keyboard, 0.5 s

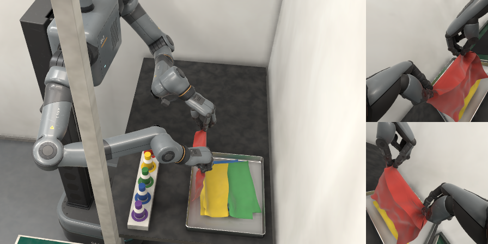R 100 1262 946, 21 98 6, 93 -21 29, 0, tips 22 46 120, 25 60 124, 6 43 123, -14 43 56. L 112 1240 1115, 19 98 -10, -87 21 44, 0, tips 17 -34 123, 24 -48 124, 6 -47 121, -14 -43 56. Base. Camera 1492, 2 74 68, 100 -2 0

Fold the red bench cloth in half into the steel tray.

R> f2 s3 L> f2 s4
